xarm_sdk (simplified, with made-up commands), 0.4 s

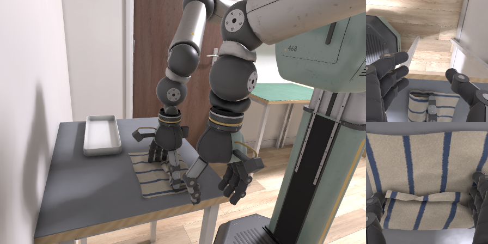R 563 2 16, 0 -1 -100, 5 -100 1, 126, tips 0 -74 144, 23 73 146, 0 72 146, -23 72 146. L 535 208 91, 0 0 -100, 100 0 0, 55, tips 0 37 145, 23 -35 147, 0 -35 147, -23 -35 147. Base. Camera 754 513 380, -38 -85 -36, -92 37 9
right.set_servo_cartesian([563.0, 2.1, 16.1, 179.5, 0.3, 2.9])
right.set_gripper_position(850)
right.move_thumb(0.0, -74.5, 144.5)
right.move_index(23.0, 72.6, 146.4)
right.move_middle(0.0, 72.4, 146.4)
right.move_ring(-23.0, 72.5, 146.0)
left.set_servo_cartesian([534.8, 207.5, 90.5, -179.8, -0.2, 90.3])
left.set_gripper_position(372)
left.move_thumb(0.0, 37.5, 144.8)
left.move_index(23.0, -35.4, 146.6)
left.move_middle(0.0, -35.4, 146.7)
left.move_ring(-23.0, -35.3, 146.8)
base.move(0.0, 0.0, 0.0)

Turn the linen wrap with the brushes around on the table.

right.set_servo_cartesian([562.8, 1.3, 14.2, 179.5, 0.3, -4.6])
right.move_thumb(0.0, -73.4, 145.0)
right.move_index(23.0, 72.2, 146.6)
right.move_middle(0.0, 72.2, 146.5)
right.move_ring(-23.0, 71.3, 146.4)
left.set_servo_cartesian([534.8, 207.2, 90.4, -179.8, -0.1, 90.3])
left.set_gripper_position(377)
left.move_thumb(0.0, 37.9, 144.9)
left.move_index(23.0, -35.8, 146.7)
left.move_middle(0.0, -35.8, 146.8)
left.move_ring(-23.0, -35.6, 146.9)
base.move(0.1, 0.0, 0.0)
